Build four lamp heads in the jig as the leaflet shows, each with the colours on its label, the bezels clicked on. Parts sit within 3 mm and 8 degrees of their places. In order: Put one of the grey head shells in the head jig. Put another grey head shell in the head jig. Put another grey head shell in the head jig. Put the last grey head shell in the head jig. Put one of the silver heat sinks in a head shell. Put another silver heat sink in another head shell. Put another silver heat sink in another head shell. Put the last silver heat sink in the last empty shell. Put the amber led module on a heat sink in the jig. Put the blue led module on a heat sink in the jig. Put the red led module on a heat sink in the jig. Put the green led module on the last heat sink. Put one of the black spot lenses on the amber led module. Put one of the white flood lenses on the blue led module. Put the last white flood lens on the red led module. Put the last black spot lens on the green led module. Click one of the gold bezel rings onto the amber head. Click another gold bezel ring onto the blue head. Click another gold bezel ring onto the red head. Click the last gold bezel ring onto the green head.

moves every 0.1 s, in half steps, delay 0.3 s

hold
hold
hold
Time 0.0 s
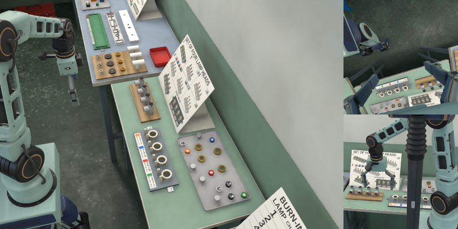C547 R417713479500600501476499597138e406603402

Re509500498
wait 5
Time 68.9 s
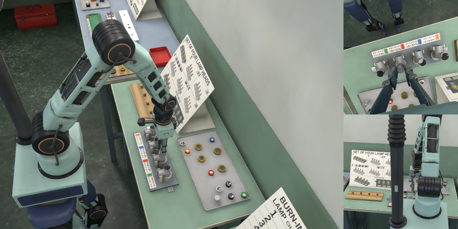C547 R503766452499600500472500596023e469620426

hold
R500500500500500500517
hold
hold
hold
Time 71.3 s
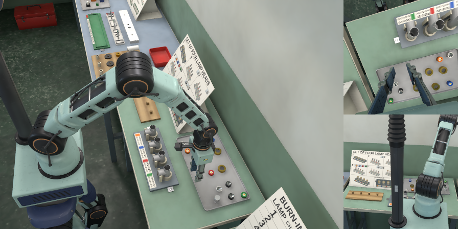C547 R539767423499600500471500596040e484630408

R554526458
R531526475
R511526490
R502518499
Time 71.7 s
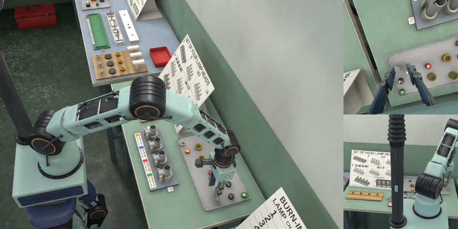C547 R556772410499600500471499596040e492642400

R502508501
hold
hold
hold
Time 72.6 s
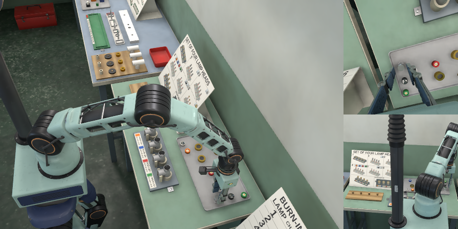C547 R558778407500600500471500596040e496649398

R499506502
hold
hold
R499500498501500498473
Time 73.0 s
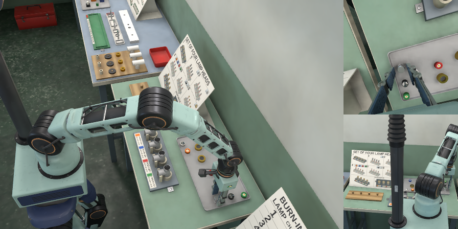C547 R559781407500600500471500596040e497651399

hold
R500500500500500500500
hold
hold
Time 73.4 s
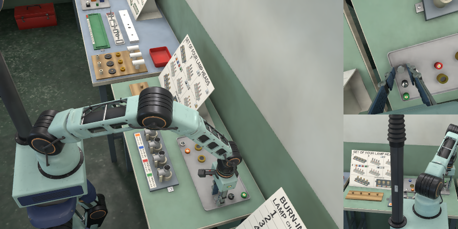C547 R558782407500600500471500596036e497651399

hold
hold
hold
R500488500
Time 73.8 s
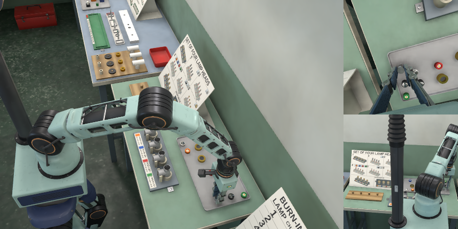C547 R558782407500600500471500596023e497651399

R498476501
R490462506
R474454514
R445454527
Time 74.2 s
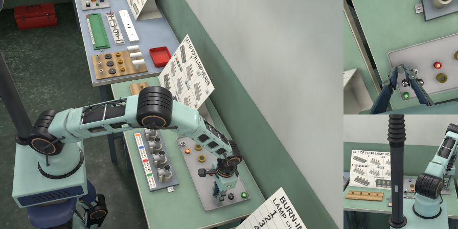C547 R558780407500600500471500596023e496650399

R421458541
R411460547
R407460548
R407462546
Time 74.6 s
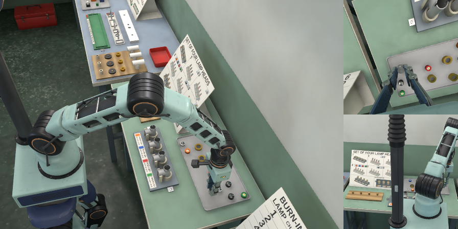C547 R550771412501600500471500596023e491640400

R409464547
R409466549
R409470549
R421482541
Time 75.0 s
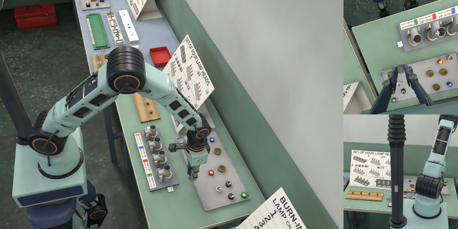C547 R527762424501600500472500596023e476623408

R439496529
R464512518
R485520509
R495518503
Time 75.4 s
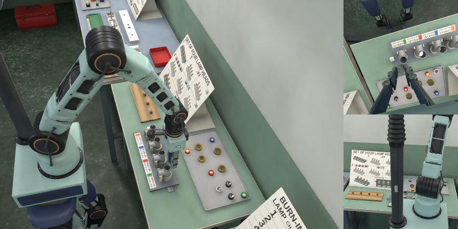C547 R511757432501600500471501596023e467616413

R500508500
R500502500
hold
hold
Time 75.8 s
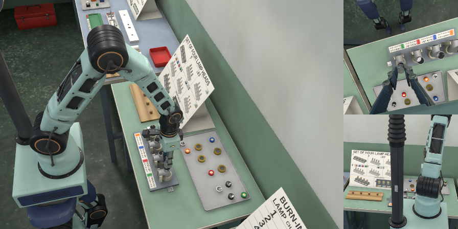C547 R508761434500600500472500596023e467616415

hold
R502502501
R500506500
R500510500
R500510500
R500510500
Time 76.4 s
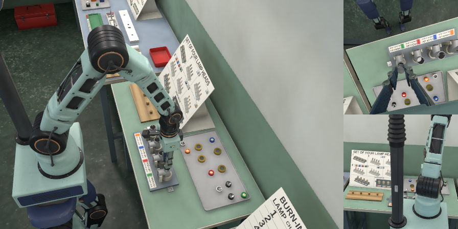C547 R508762434500600500472500596023e468617415

R500510500
R500510500
R500510500
R500512500
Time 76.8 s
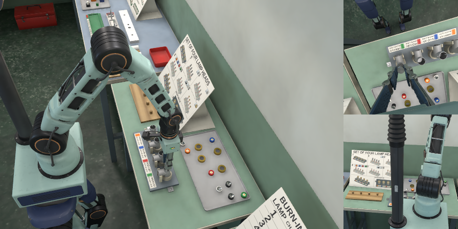C547 R508764434500600500472500596023e470618415

R498512499
R500508500
R500502500
hold
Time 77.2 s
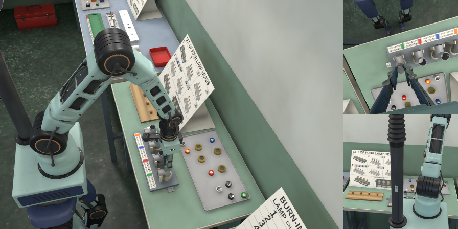C547 R508766434500600500472500596023e471619416

hold
R500500500500498500517
hold
R500500500500500500500
hold
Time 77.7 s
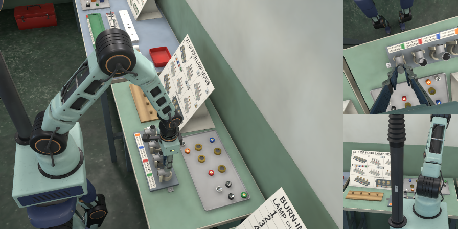C547 R508767434500600500471500596023e472620416

hold
hold
hold
R500498500
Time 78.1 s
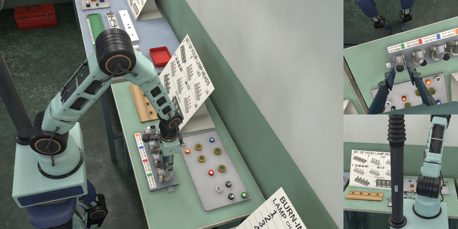C547 R508767434500600500471500596040e472620416

R501492502
R506484510e494494492
R515478521
R534486544
R550500569
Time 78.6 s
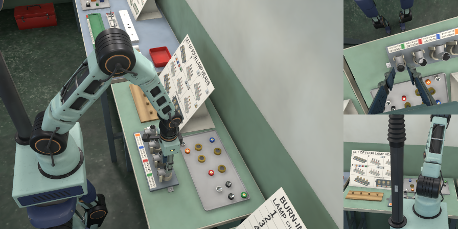C547 R508766435500600500471500596040e471619416

R558516579
R558526579
R558532579
R555534574
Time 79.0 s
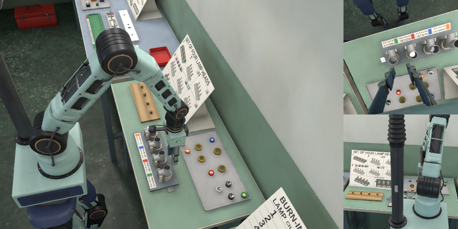C547 R515763444500600500471500596040e473621419

R545534559
R531532541
R515530522
R504524507
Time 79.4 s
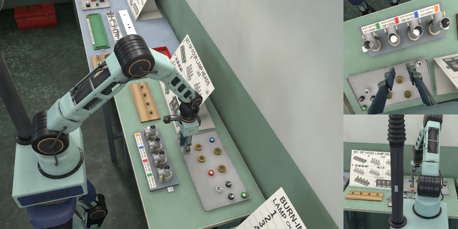C547 R529770462499600500471500596040e484635431

R500514500
R500506500
hold
hold
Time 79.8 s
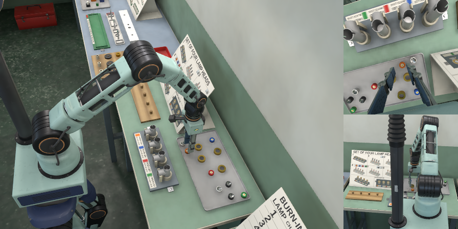C547 R532776467499600500471500596040e487640433

hold
R500516500
R500530500
R500534500
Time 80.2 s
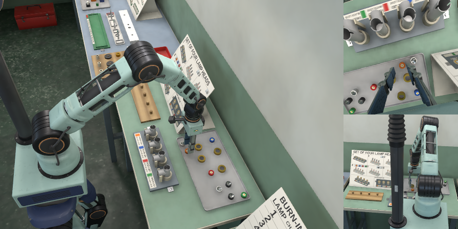C547 R532777467500600500471500596040e487640434

R500528500
R500518500
R500508500
hold
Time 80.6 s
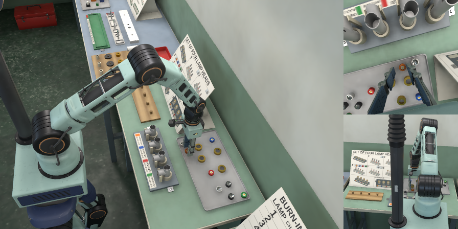C547 R532783467500600500471500596040e490644435

hold
R500500500500500500473
hold
hold
hold
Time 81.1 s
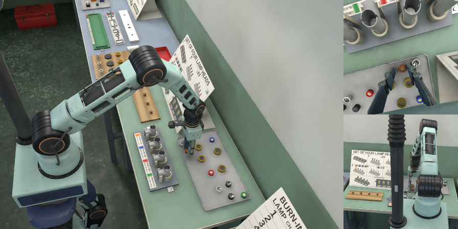C547 R532784467500600500471500596040e490645435

hold
hold
hold
hold
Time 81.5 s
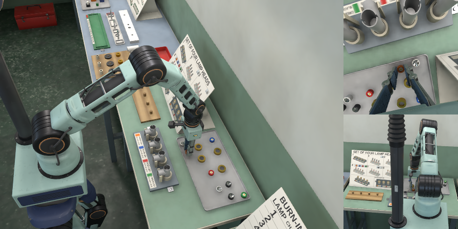C547 R532784467500600500471500596023e490645435

R500488500
R498474499
R493462504
R481456510
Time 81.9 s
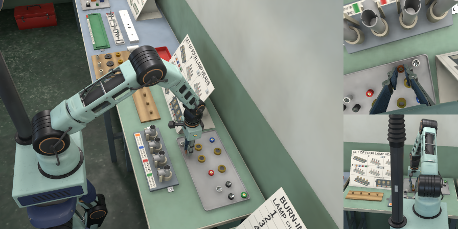C547 R532784467500600500471500596023e490645435

R459452522
R438450533
R426450539
R425452541
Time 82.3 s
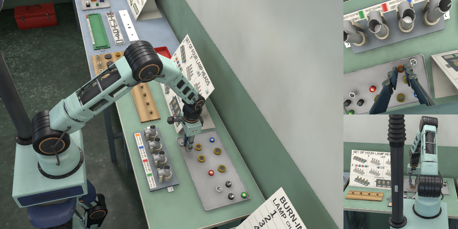C547 R530777468500600500471500596023e486639435

R423456540
R421462541
R421472541
R425482541
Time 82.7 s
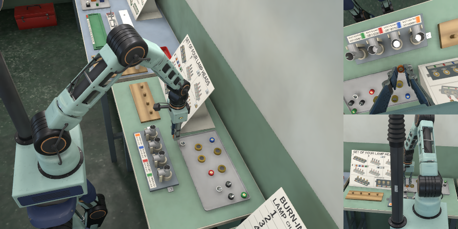C547 R515766476501600500471500596023e475628438

R440496532e478492515
R455510523e490502514
R476516512e501508513
R491518504
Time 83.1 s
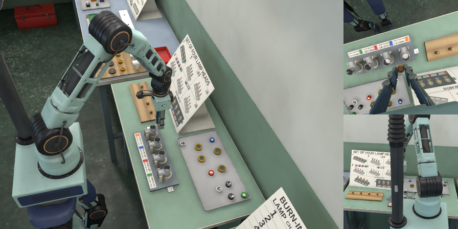C547 R498759485501600500471500596023e464622442

R500514500
hold
hold
R500500500
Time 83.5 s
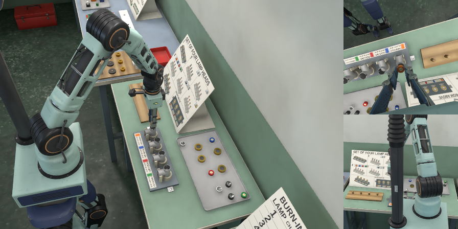C547 R492763488500600500471500596023e464623445

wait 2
R500502500
R500506500
R500508500
R500508500
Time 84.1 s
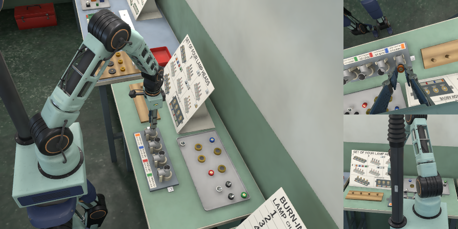C547 R492763488500600500471500596023e464623445

R500508500
R500508500
R500508500
R500510500
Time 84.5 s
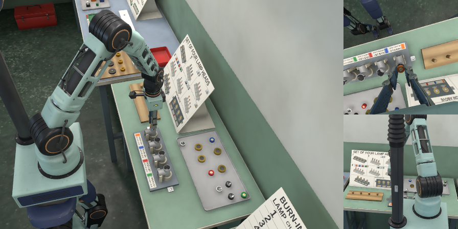C547 R492765488500600500471500596023e465624446

R500508500
hold
hold
R498500499500500500517
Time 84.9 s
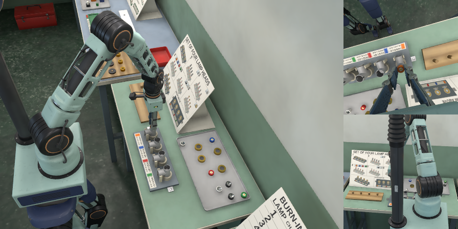C547 R492767488500600500471500596023e465625447

hold
hold
hold
hold
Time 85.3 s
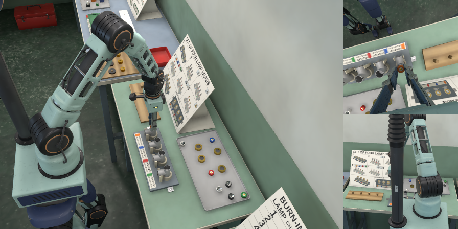C547 R492767488500600500471500596030e465625447

hold
R502494501
R504488499
R513480497
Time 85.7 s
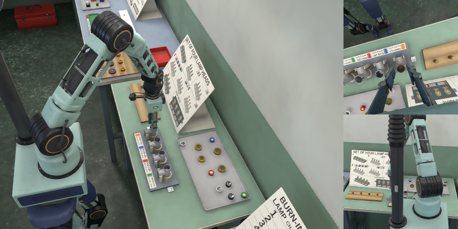C547 R492767488500600500471500596040e465625447

R530478495
R564486492
R592500489
R605512484
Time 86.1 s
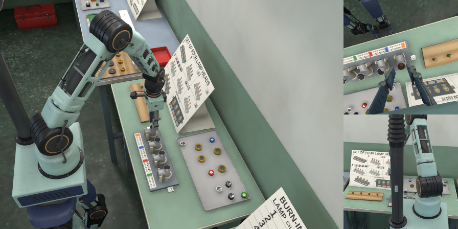C547 R495763487500600500471500596040e465624445

R608516483
R607516486
R608518489
R609520495
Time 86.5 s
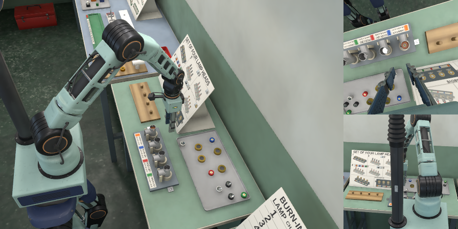C547 R517765484499600500471500596040e476631441

R607518501
R606518507
R603518508
R587522508
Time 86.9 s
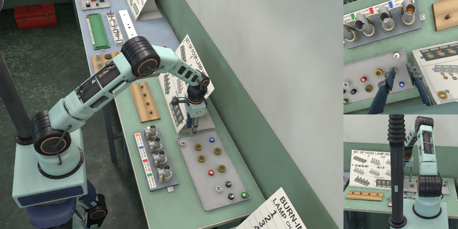C547 R538768483499600500471500596040e485641440

R564524508
R535526507
R514524504
R502516501499502498500
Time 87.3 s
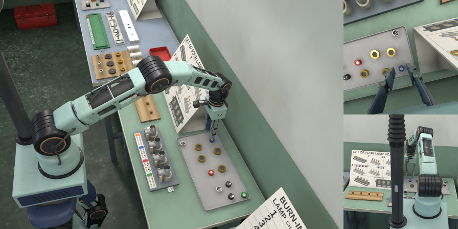C547 R558772484499600500471500596040e494658442

R501508502
R501502502501500498500
hold
hold
